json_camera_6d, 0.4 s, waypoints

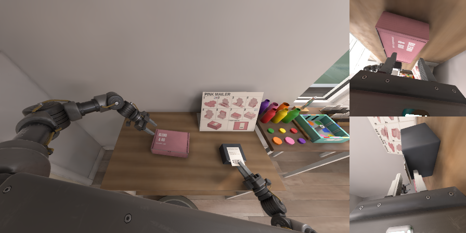R 373 280 671, -44 -69 58, 0 64 77, 31. L -135 80 745, 61 57 55, 13 -76 64, 56. Base. Camera 770, 0 -65 -76
{"right": {"position": [0.373, 0.280, 0.671], "rotation": [0.898, -0.339, 0.280, 0.003, 0.642, 0.767], "gripper": 0.031}, "left": {"position": [-0.135, 0.080, 0.745], "rotation": [-0.781, 0.321, 0.536, 0.130, -0.755, 0.642], "gripper": 0.056}, "base": [0.000, 0.000, 0.000]}

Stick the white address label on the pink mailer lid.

{"right": {"position": [0.373, 0.280, 0.671], "rotation": [0.898, -0.339, 0.280, 0.003, 0.642, 0.767], "gripper": 0.000}, "left": {"position": [-0.135, 0.080, 0.745], "rotation": [-0.781, 0.321, 0.536, 0.130, -0.755, 0.642], "gripper": 0.013}, "base": [0.000, 0.000, 0.000]}
